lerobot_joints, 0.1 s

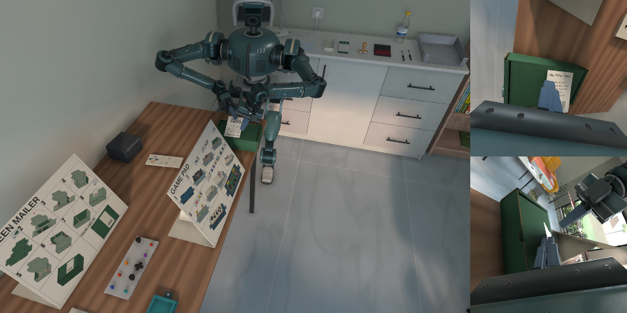R joints 99 35 -122 133 -10 -56 31, 441 7 104, 74 62 -28, 35 1 94, 0. L joints 89 29 -78 82 99 -85 56, 527 68 121, 1 -33 -94, 5 -94 33, 0. Torso joints 265. Base. Camera 1690 354 1048, -71 -20 -68, -26 97 -1
{"right_j1.pos": 99.2, "right_j2.pos": 34.6, "right_j3.pos": -122.0, "right_j4.pos": 133.3, "right_j5.pos": -9.6, "right_j6.pos": -56.1, "right_j7.pos": 31.4, "right_grip.pos": 0, "left_j1.pos": 89.2, "left_j2.pos": 28.7, "left_j3.pos": -78.4, "left_j4.pos": 82.1, "left_j5.pos": 98.8, "left_j6.pos": -85.0, "left_j7.pos": 56.4, "left_grip.pos": 0, "t1.pos": 264.7, "forward.pos": 0.0, "left.pos": 0.0, "turn_left.pos": 0.0}

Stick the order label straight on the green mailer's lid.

{"right_j1.pos": 97.6, "right_j2.pos": 33.8, "right_j3.pos": -123.4, "right_j4.pos": 132.4, "right_j5.pos": -12.4, "right_j6.pos": -56.7, "right_j7.pos": 32.7, "right_grip.pos": 0, "left_j1.pos": 88.4, "left_j2.pos": 26.3, "left_j3.pos": -79.0, "left_j4.pos": 81.6, "left_j5.pos": 97.6, "left_j6.pos": -83.5, "left_j7.pos": 57.8, "left_grip.pos": 1, "t1.pos": 264.5, "forward.pos": 0.1, "left.pos": -0.2, "turn_left.pos": 0.0}
